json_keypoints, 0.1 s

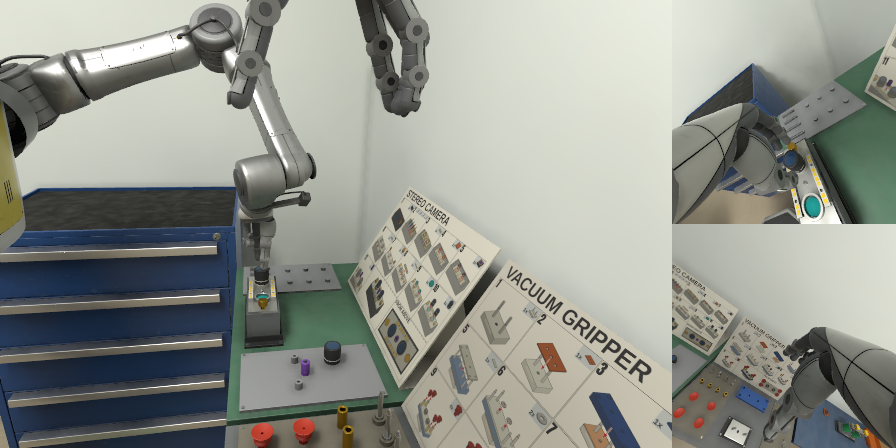R 568 -336 499, 0 0 -100, 100 0 0, 104, tips 9 -10 133, 25 112 135, 7 113 135, -11 113 131. L 532 183 134, 1 0 -100, 8 -100 0, 43, tips 14 -21 134, 26 -80 135, 7 -80 135, -11 -44 71. Base. Camera 516 -672 509, 19 93 -32, 98 -18 4
{"right": {"points": [568.5, -335.9, 618.9, 506.5, -335.9, 499.0, 630.2, -335.9, 498.9], "thumb": [8.8, -10.0, 133.1], "index": [24.9, 112.3, 134.9], "middle": [6.5, 112.7, 135.3], "ring": [-11.4, 113.1, 131.3]}, "left": {"points": [530.9, 182.4, 253.9, 534.0, 151.4, 133.8, 529.1, 213.7, 133.9], "thumb": [13.8, -21.3, 134.1], "index": [25.8, -80.1, 135.5], "middle": [6.7, -80.0, 135.4], "ring": [-10.7, -43.7, 71.0]}, "base": [0.0, 0.0, 0.000]}

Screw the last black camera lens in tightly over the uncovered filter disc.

{"right": {"points": [570.1, -336.6, 618.2, 507.8, -336.7, 498.4, 631.5, -336.6, 498.0]}, "left": {"points": [540.8, 168.6, 256.1, 552.0, 138.6, 136.3, 530.5, 197.5, 136.0], "thumb": [14.1, -21.4, 134.2], "index": [25.8, -80.4, 135.5], "middle": [6.5, -80.7, 135.7], "ring": [-10.7, -43.7, 71.1]}, "base": [0.0, -0.1, 0.000]}
